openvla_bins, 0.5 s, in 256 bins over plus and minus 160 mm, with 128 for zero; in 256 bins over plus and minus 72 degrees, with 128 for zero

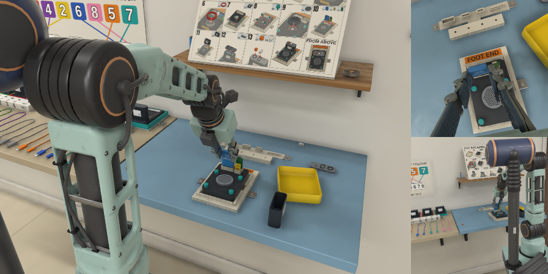R 56 45 921, 24 51 83, 90 20 -38, 33. Base. Camera 578, -1 -88 -48

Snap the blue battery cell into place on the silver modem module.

128 135 132 128 128 128 33 128 128 128
